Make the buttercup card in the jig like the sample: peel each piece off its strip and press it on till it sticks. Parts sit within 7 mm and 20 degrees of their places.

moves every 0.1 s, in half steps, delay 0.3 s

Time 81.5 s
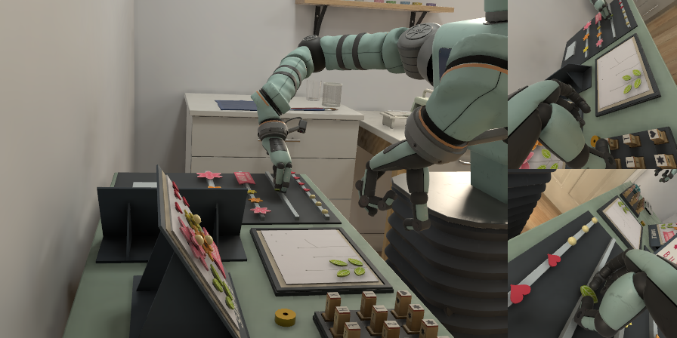C515 R521585524500600501514501401005t515526590i515550591m506537560e544516609 L542553399500600500559500419026t513487591i513435592m506464563e621484369

Rm500500497
hold
R502496501
R502490501
R502480501i501497498
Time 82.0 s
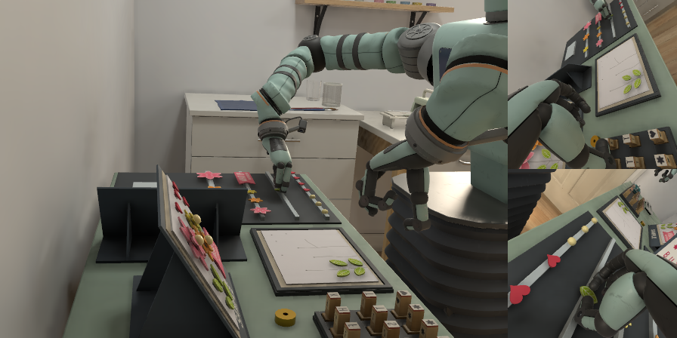C515 R521584524500600501514501401005t514526590i515550592m506537556e544516609 L542553398500600500559500419026t513487591i513435592m506464563e621484369

R502468501t500503500m500500501
R502470501i500498499
Rt500502499m500500502
hold
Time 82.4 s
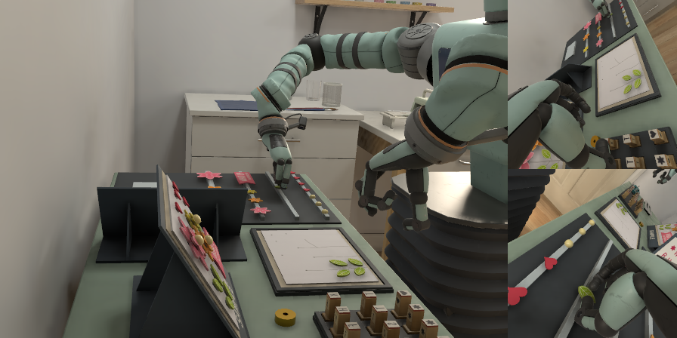C515 R521582524500600501514501401004t514526590i515549592m506537555e544515609 L542553399500600500559500419026t513487591i513435592m506464563e621484369

Rm500500502
Rt500501500i500499500m500500502
R503494490500508500500m500500503
R505486470500522500500
